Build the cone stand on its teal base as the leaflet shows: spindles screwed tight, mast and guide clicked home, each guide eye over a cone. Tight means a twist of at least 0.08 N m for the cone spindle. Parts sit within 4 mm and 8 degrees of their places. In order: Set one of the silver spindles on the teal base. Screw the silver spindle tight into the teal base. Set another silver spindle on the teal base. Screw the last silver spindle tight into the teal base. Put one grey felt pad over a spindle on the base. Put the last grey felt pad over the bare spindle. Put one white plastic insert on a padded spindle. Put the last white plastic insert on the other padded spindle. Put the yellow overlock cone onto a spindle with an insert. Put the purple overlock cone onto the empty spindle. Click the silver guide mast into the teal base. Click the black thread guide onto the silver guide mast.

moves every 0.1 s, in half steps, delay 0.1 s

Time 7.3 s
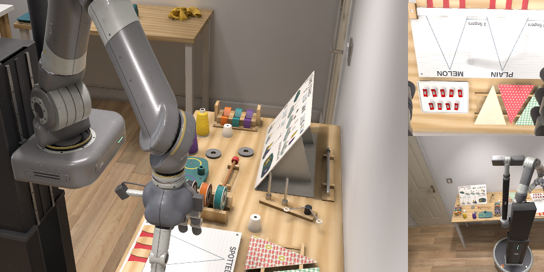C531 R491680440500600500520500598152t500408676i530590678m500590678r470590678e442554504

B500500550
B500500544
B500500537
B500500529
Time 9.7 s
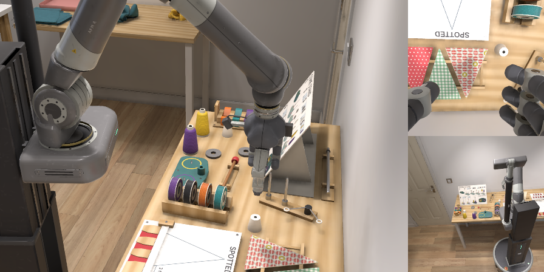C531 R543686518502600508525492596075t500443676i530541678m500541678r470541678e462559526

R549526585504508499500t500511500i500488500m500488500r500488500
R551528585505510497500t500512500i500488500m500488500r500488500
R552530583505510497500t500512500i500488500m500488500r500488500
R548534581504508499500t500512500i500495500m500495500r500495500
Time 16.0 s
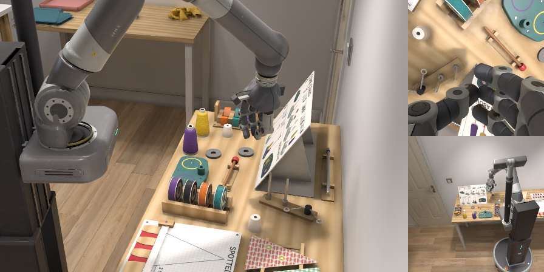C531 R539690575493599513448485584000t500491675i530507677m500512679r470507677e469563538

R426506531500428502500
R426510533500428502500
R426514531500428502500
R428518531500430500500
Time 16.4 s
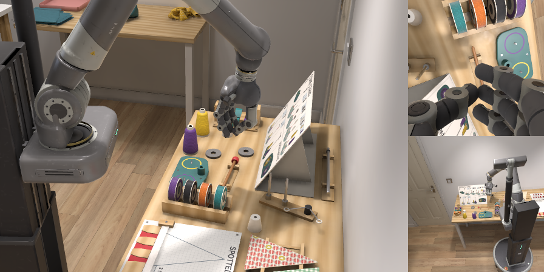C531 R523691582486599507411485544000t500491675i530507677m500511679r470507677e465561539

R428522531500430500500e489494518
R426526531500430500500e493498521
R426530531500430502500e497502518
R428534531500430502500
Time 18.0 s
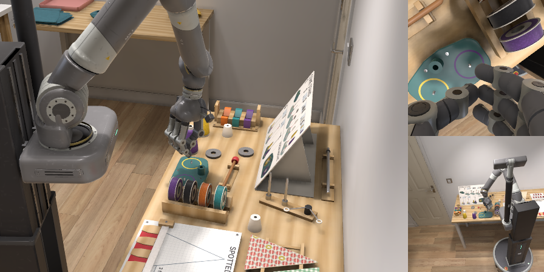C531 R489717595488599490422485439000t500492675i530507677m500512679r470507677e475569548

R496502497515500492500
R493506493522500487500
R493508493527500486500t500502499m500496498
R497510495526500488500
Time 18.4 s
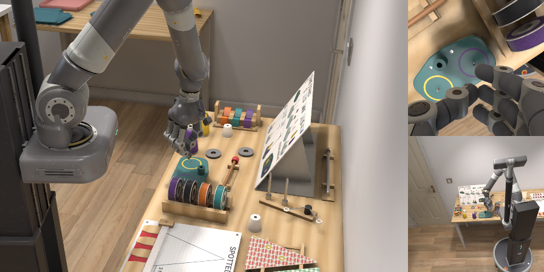C531 R489718595496600506422500438000t500492675i530507677m500511679r470507677e471565543

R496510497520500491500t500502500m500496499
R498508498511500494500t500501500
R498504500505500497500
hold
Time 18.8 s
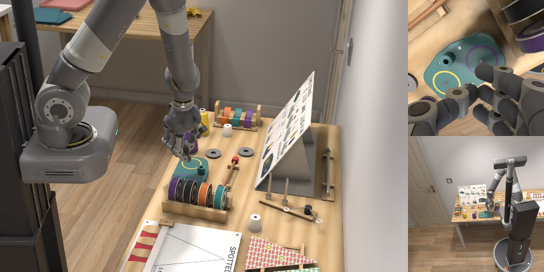C531 R488720595501599516422511438000t500491675i530507677m500511679r470507677e470564542

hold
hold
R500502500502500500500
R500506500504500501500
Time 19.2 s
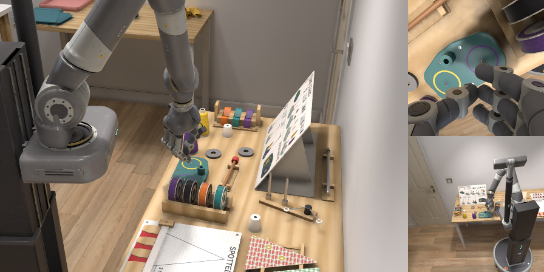C531 R488720595501599516422511438000t500491675i530507677m500511679r470507677e470564542

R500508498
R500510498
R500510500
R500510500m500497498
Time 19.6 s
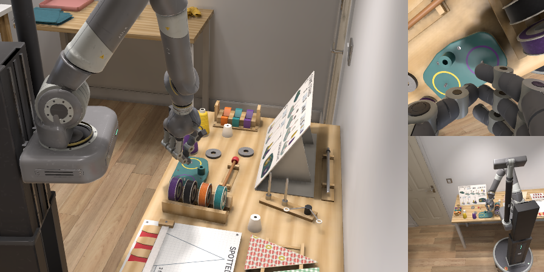C531 R488723595501598517422511438000t500491675i530507677m500511679r470507677e472565542

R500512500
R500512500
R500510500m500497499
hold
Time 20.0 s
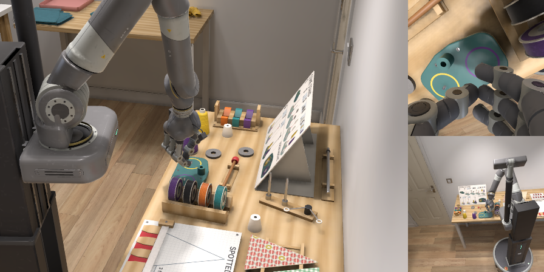C531 R488725595501598517422511438000t500491675i530507677m500512679r470507677e473567545

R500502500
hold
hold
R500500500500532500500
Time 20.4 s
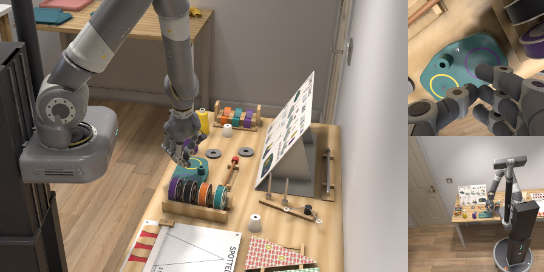C531 R488725595501598517422511438000t500491675i530507677m500512679r470507677e473567545

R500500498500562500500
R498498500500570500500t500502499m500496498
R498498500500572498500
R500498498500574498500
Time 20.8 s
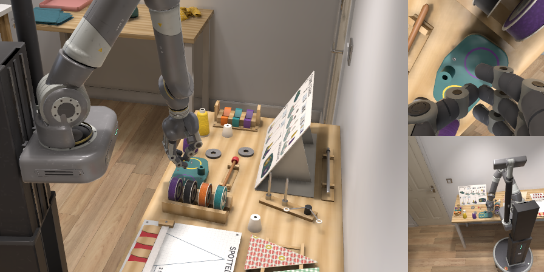C531 R488725594510598515401512491000t500492675i530507677m500511679r470507677e463564558

R500498500500576500500m500496499
R500500500498576500500
R500500500498578500500
R500500500498584500500e455504552
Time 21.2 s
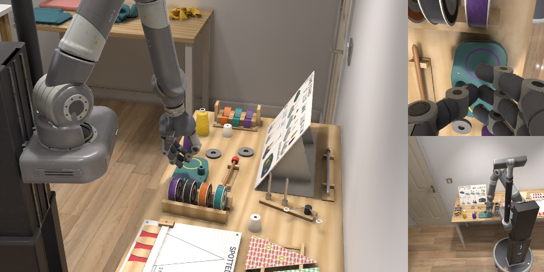C531 R489725594516598508410511542000t500492675i530507677m500512679r470507677e453563571

R500500498498596500500
R500500498500610500500t500501499
R498500502500608500500
R498500500498606500500
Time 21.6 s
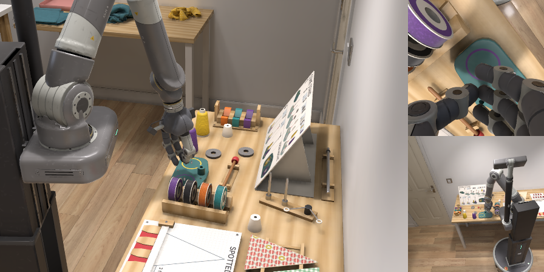C531 R488725594516599494465511593000t500491675i530507677m500511679r470507677e444565581

R500500500498608500500e468520550
R500500500500608500500m500497499
R498500500500606500500
R500500500500606500500e488524535
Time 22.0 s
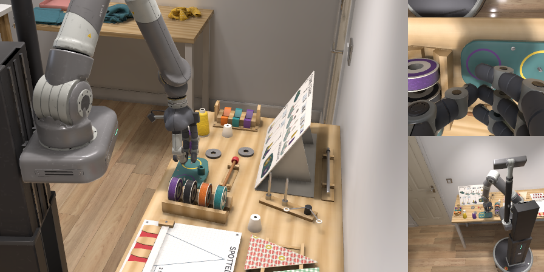C531 R488725594506598484546511588000t500491675i530507677m500511679r470507677e439570590

R500500500500606500500
R500500500500606500500
R500500500500606500500
R500500500500606500500e503520521
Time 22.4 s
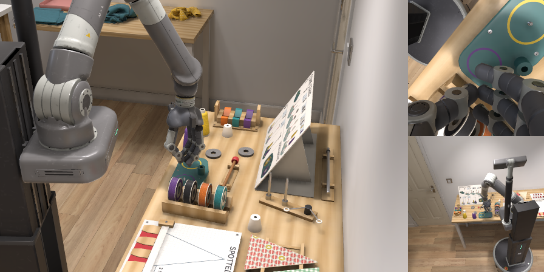C531 R488725594493598484596511526000t500491675i530507677m500511679r470507677e439574596

R498500500500606500500t500502500
R500500500502606500500
R502500500502606500500e504514513
R502500498500606500500
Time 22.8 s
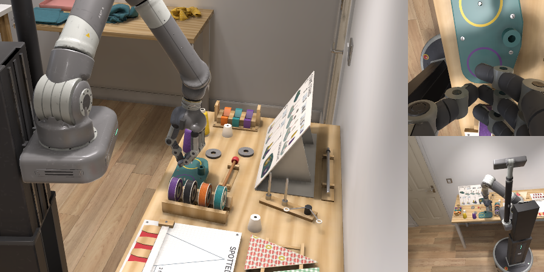C531 R487725594483599495584512447000t500491675i530507677m500511679r470507677e439578600

R500500500500606500500
R498500500500606500500
R500500498500606500500e483510516
R500500498500606500500
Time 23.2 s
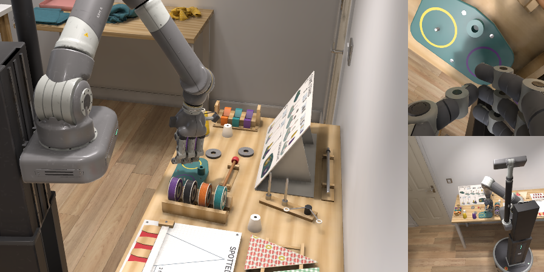C531 R488725595485598509518511402000t500491675i530507677m500511679r470507677e437580603

R500500500500606500500
R500500500500606500500e462514520
R500500498500606498500
R500498500500604498500
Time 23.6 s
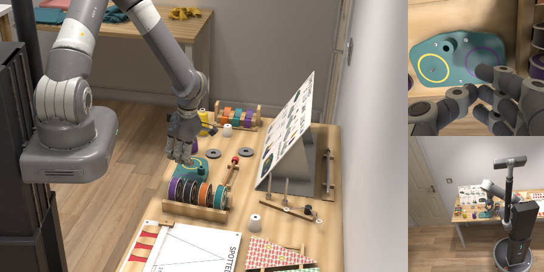C531 R488725595496598517440512421000t500491675i530507677m500511679r470507677e429583607

R500500498500598500500
R500500498500584500500t500501499e450524524
R500500500500548500500t500498500i500503501m500500499r500503501
R498500500500516500500t500492500i500507501m500504499r500507501
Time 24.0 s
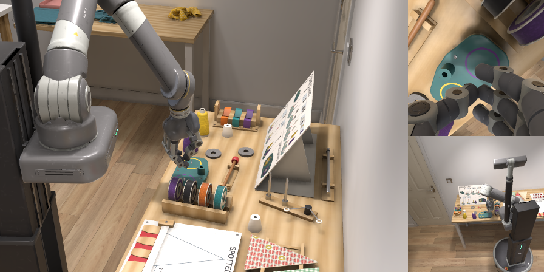C531 R488725595506598516406512468000t500491675i530507677m500511679r470507677e420587611

R502500498t500489501i500510501m500506500r500510501
Rm500505499
Rm500503500
hold
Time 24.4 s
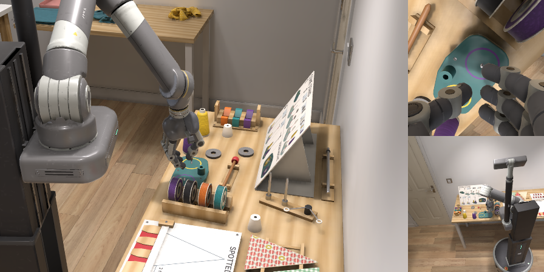C531 R488725595507598516406512469013t500480676i530517678m500517678r470517678e420587612

Rm500501500
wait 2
R500500500500490500500
R500500500500454500500
R500500500500422500500
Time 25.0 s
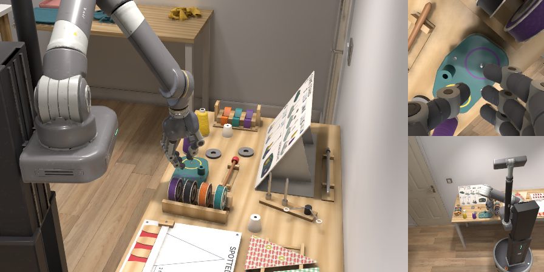C531 R488725595505598517408512461014t500480676i530517678m500517678r470517678e422586610

R500500500500402500500
R500500500500392500500e550482478
R500500500500388500500
R500500500500386500500
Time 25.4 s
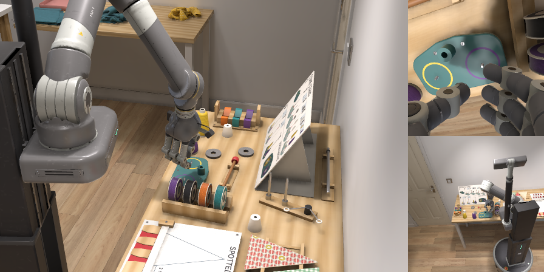C531 R488725595491598515472512405014t500480676i530517678m500517678r470517678e433582605

R500498500500388500500
R498498500500388500500e520492487
R498500500500388500500
R500500500500388500500
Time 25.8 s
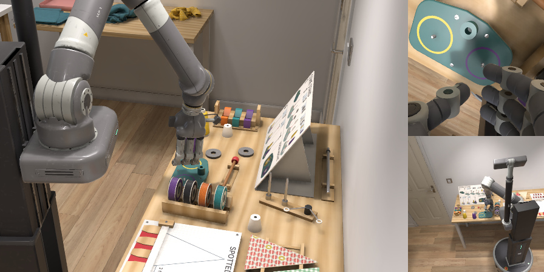C531 R487725595483599503555512417014t500480676i530517678m500517678r470517678e439579601

R500500500500388500500
R500500500498388500500
R498500500498388500500e491490491
R498498500500388500500
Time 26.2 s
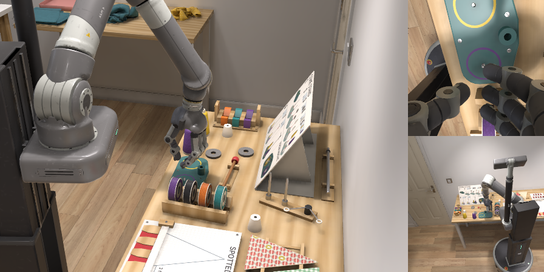C531 R487725594487599488599511489014t500480676i530517678m500517678r470517678e439576598

R500498500500388500500
R500500498500388500500
R498500498502388500500e498478475
R498500498504388499500
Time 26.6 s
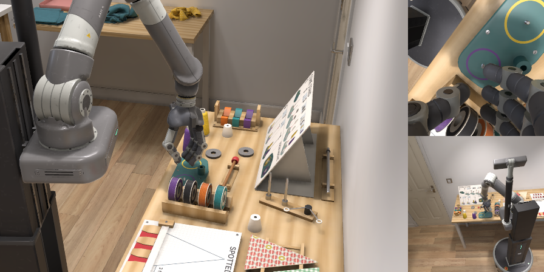C531 R488725594499599483579511561014t500480676i530517678m500518678r470517678e439571593

R499500496506388499500
R500500498508388503500
R502500498507396505500
R502498498507406505500
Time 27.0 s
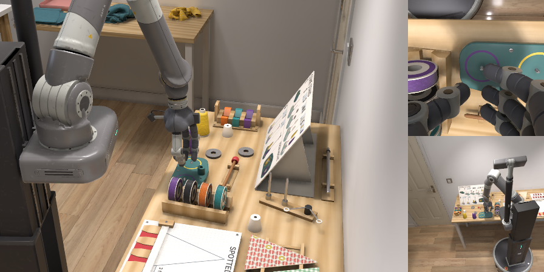C531 R488725594509599494495507600014t500480676i530517678m500518678r470517678e446566581

R500498498505412505500
R500500498505414507500
R502500500503414509500
R504500501500408510500
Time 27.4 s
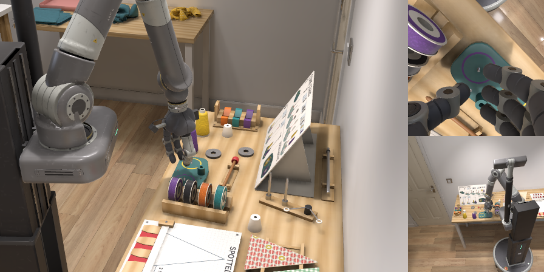C531 R488725594506600502433502574014t500480676i530517678m500518678r470517678e457564568

R502500500500398512500e555508446
R502500500498390510500
R502500502497388508500
R499500504497388506500t500506500i500494500m500495500r500494500
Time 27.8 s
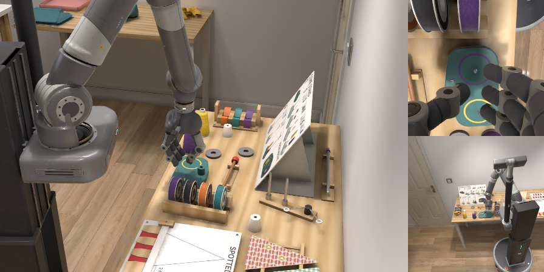C531 R488725594496600501400496501014t500480676i530517678m500518678r470517678e468566559

R501500504497388504500
R500502500498414502500t500506500i500494500m500495500r500494500e515510492
R500500500500460502500t500506500i500494500m500495500r500494500
R498500500500490500500t500506500i500494500m500495500r500494500
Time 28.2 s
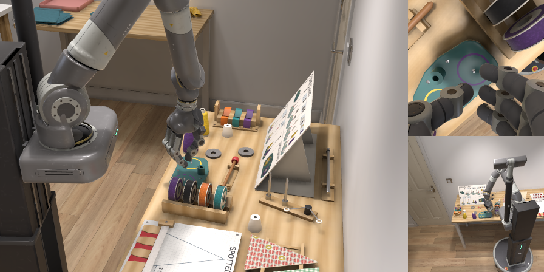C531 R488725595495600497418494443003t500486676i530511679m500512678r470511679e472568556

R500500500m500495500
Rt500503499i500498499m500499500r500498499
Rt500507497i500497498m500496498r500497498
Rt500504498i500499499m500497499r500499499
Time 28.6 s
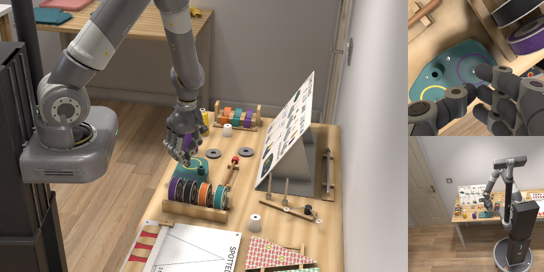C531 R488725595495600497418494443000t500490676i530506677m500510678r470506677e471568556

Rt500504499i500499500r500499500
R505486497500502500500t500502499i500501500m500498499r500501500
R513462494500506502500t500495500i500507501m500503500r500507501
R532442487500510502500t500488500i500513501m500509500r500513501
R554432478502516502500t500486500i500515501m500510500r500514501
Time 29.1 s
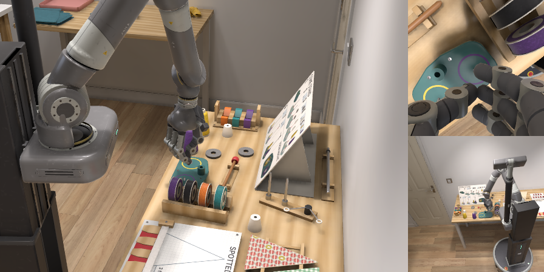C531 R492717593495600497416494447003t500487676i530511678m500513678r470511678e468565550

R571432473501522504500r500510500
R582436468501526506500t500494500e501494445
R586442467501526504500i500502500e518506436
R591448464501528504500e527514433
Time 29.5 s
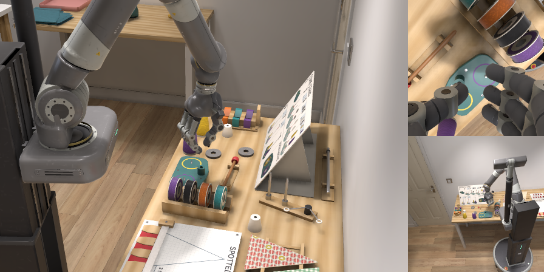C531 R507705588492600499408492461021t500477676i530521678m500521679r470521678e468563538

R595454462501530504500e532520440
R597460463501530504500e534524451
R599466463501530504500
R599472461503530505500
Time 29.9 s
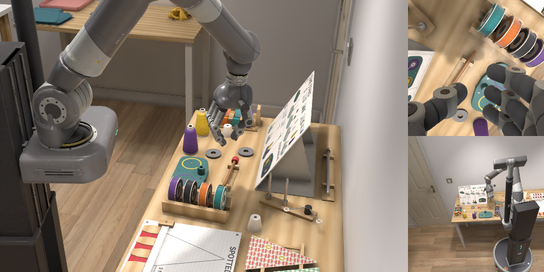C531 R527694580489599502402489482021t500476676i530522678m500521679r470521678e475567527

R599480461504532503500
R601488461504532503500
R601502461504530503500
R597520461502530502500
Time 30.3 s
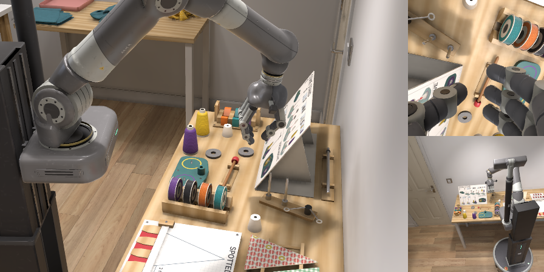C531 R550690571487599508401486505021t500476676i530522678m500521679r470521678e485576523

R585542465502528500500
R565562476502520498500
R543566485502512498500
R524558492500508498500
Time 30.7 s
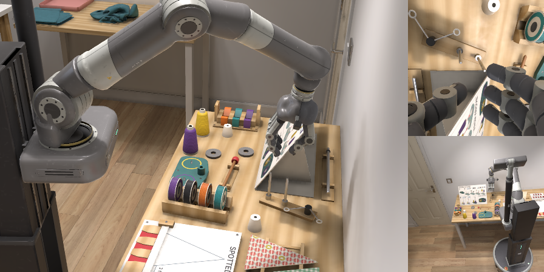C531 R567701565487598512404484523021t500476676i530522678m500521679r470521678e495590522

R509544497500504498500
R502530500
R500516500
hold
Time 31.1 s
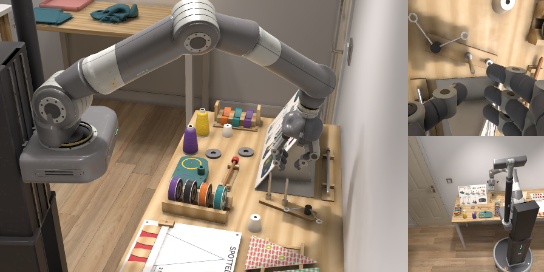C531 R569710564487598513404484525021t500476676i530522678m500521679r470521678e498594522

R498500500
hold
R500500500
R500516500
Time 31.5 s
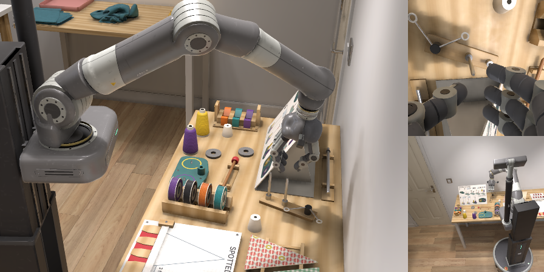C531 R569710564488598513404485525021t500476676i530522678m500521679r470521678e498593522

R496542501
R496560501
R498562502
R500554502
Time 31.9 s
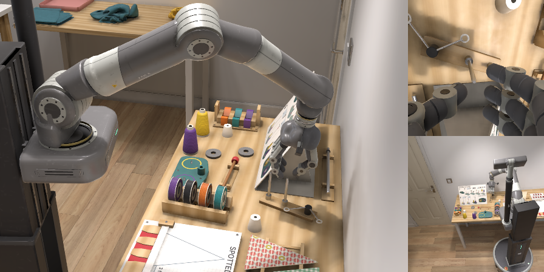C531 R568721564487598513404485525021t500476676i530522678m500521679r470521678e501599522

R500542500
R500524500
R500510500
hold
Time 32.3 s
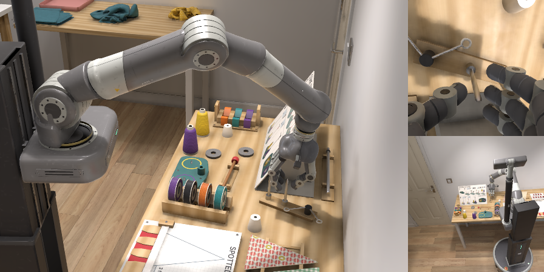C531 R568727564488598513404485525021t500476676i530522678m500521679r470521678e503603522

hold
Rt500506500i500494500m500494500r500495500
hold
Ri500494500m500494500r500495500
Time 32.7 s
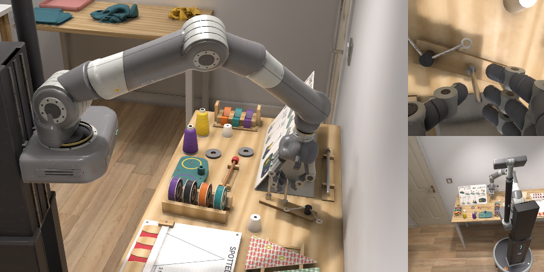C531 R568728564488598513404485525014t500480676i530518679m500517679r470518678e503603522

Rt500506500i500494500m500494500r500495500
Rt500505500i500494500m500494500r500495500
Rt500505500i500494500m500494500r500495500
Rt500501500i500494500m500498499r500495500
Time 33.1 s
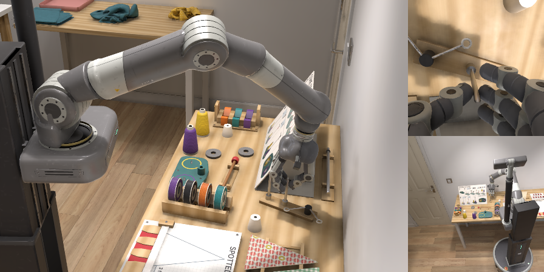C531 R568728564488598513404485525005t500484676i530511679m500513679r470513678e503603522

Rr500495500
Rt500503499i500499499m500496498r500499500
Rt500507497i500498498m500494498r500499499
Rt500511496i500497498m500492498r500498498
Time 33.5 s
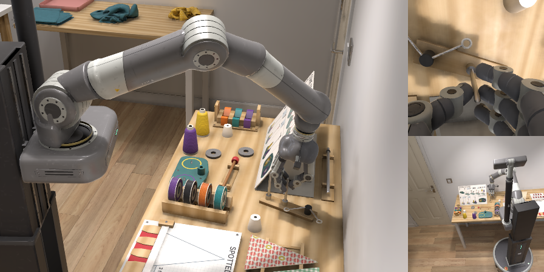C531 R568728564488598513404485525004t500485676i530507677m500513679r470509678e503603522

Rt500512495i500496498m500491497r500497498
hold
Rm500489496
Rt500509496r500499500
Rm500488496
hold
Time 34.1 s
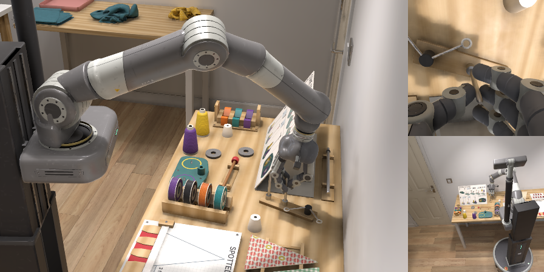C531 R568728564488598513404485525003t500487676i530504676m500513680r470506676e503603522

R500494500
R500486500
R500480500
R500478500
R500476500
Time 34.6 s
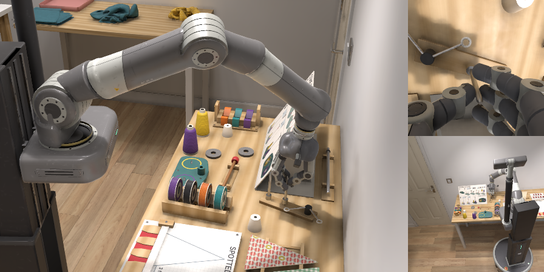C531 R568724564488598513404485525003t500488675i530504676m500513680r470506676e502601522

R498476500
R498480500
R500490500
hold
